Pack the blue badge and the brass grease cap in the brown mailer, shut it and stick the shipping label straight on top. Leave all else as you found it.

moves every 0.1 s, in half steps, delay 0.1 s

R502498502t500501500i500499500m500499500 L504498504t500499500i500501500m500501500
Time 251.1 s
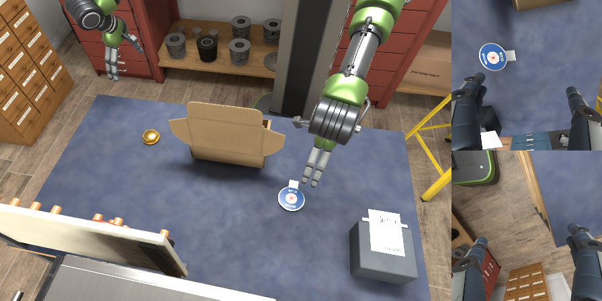C556 R412662457500600500455500411126t500425646i512574647m488574647e471581491 L555662358500600500545500589126t500575645i512426647m488426647e583569413

R511500495498492504500t500509500i500491500m500491500 L506500501498506502500t500491500i500509500m500509500
R524502483491482507500t500512500i500488500m500488500 L511506495496514504500t500488500i500512500m500512500
R546504465485464510500t500511500i500489500m500489500 L517514490491526505500t500489500i500511500m500511500
R568502451480448516500t500510499i500490499m500490499 L524518485489538505500t500489500i500511500m500511500
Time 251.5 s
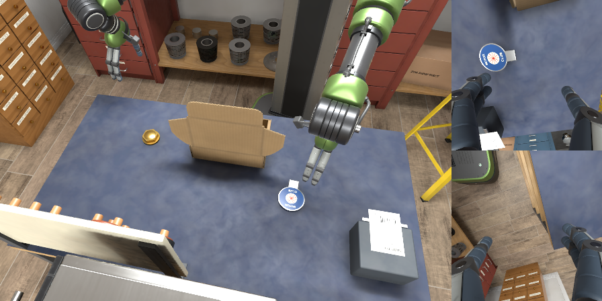C556 R414662455498600497460497408111t500435646i512563647m488563647e473583492 L556663358499600499549501587112t500565646i512436647m488436647e583570413

R587498440478432516500t500511500i500489500m500489500 L530516483489546505500t500489500i500511500m500511500
R598496433480422516500t500511500i500489500m500489500 L536510486492552503500t500492500i500505500m500505500
R603494427485416512500t500512500i500488500m500488500 L540502488496552500500t500490500i500507500m500507500
R601496423489414509500t500511500i500489500m500489500 L541498493500554496500t500498500i500503500m500503500
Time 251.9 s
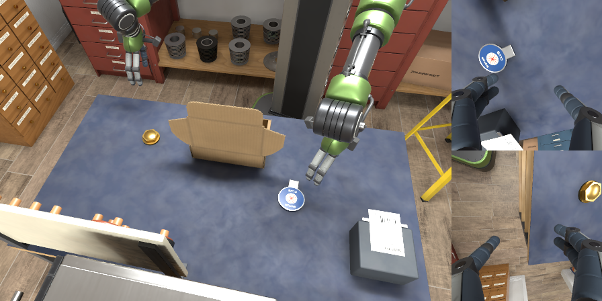C556 R427663444493598484499484401085t500448646i512551647m488551647e488592497 L560666355495600494570507571090t500554646i512446647m488446647e585574416

R600496419495414506500t500511500i500489500m500489500 L541494495500554496500t500491500i500507500m500507500
R598496419502414504500t500505500i500496500m500496500 L541492497503554494500t500477497i500518499m500518499
R598494417506412505500t500517497i500487498m500487498 L543490497500556496500t500494500i500505500m500505500
R598492417507412507500t500504499i500497499m500497499 L544488499500556496500t500508500i500496500m500496500
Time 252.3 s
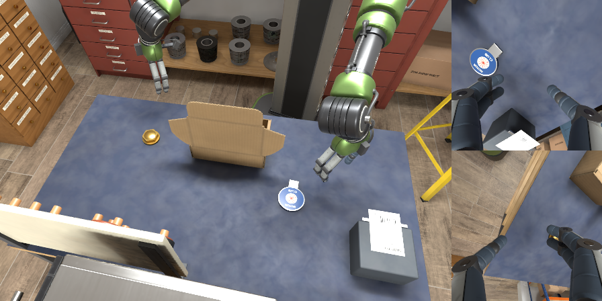C556 R446662429500598481552483416059t500462645i512538647m488538647e500595499 L568665353496600497590505542059t500536645i512460647m488460647e589579421

R598492417509410507500t500516497i500487498m500487498 L546486501500556498500
R598492415511410507500t500495501i500503501m500503501 L546484501498554498500
R594494416515414508500 L544484503500552498500
R590496418517418508500 L540486503500552498500
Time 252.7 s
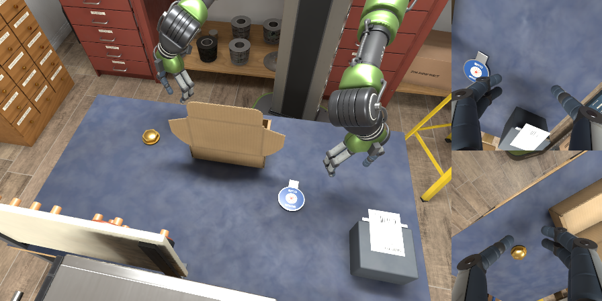C556 R460661416504599487584490447048t500468645i512533646m488533646e504594496 L574663353496600498599504516081t500550646i512452647m488452647e593584427

R579496428517428508500 L534488500502546498500
R565494443513442506500 L528490499502536496500i500499500m500499500
R544494465510462503500t500499500 L518492500502524496500
R522496482504480502500
